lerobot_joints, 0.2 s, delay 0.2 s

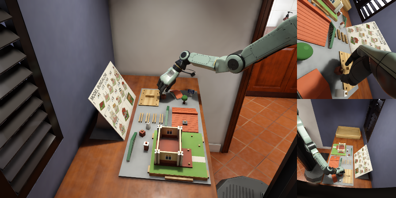R joints 31 35 46 44 -71 -111, 706 -217 66, 32 -11 -94, 45 89 5, 21, tips 19 28 148, 20 84 150, 8 52 89, -13 49 80. Torso joints 811. Base. Camera 419 915 809, 27 -78 -57, -95 -32 -1
{"j1.pos": 31.2, "j2.pos": 35.5, "j3.pos": 46.5, "j4.pos": 44.1, "j5.pos": -71.3, "j6.pos": -111.2, "grip.pos": 19, "thumb_x.pos": 19.4, "thumb_y.pos": 27.7, "thumb_z.pos": 148.5, "index_x.pos": 20.1, "index_y.pos": 84.3, "index_z.pos": 150.3, "middle_x.pos": 8.1, "middle_y.pos": 52.3, "middle_z.pos": 89.3, "ring_x.pos": -13.3, "ring_y.pos": 48.5, "ring_z.pos": 79.7, "t1.pos": 810.7, "forward.pos": 0.0, "left.pos": 0.0, "turn_left.pos": 0.0}

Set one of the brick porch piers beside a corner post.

{"j1.pos": 31.2, "j2.pos": 37.9, "j3.pos": 36.7, "j4.pos": 46.1, "j5.pos": -66.1, "j6.pos": -116.8, "grip.pos": 13, "thumb_x.pos": 19.4, "thumb_y.pos": 32.7, "thumb_z.pos": 148.5, "index_x.pos": 20.1, "index_y.pos": 78.3, "index_z.pos": 150.3, "middle_x.pos": 8.0, "middle_y.pos": 52.5, "middle_z.pos": 89.1, "ring_x.pos": -13.3, "ring_y.pos": 48.5, "ring_z.pos": 79.8, "t1.pos": 810.7, "forward.pos": 0.1, "left.pos": 0.0, "turn_left.pos": 0.0}
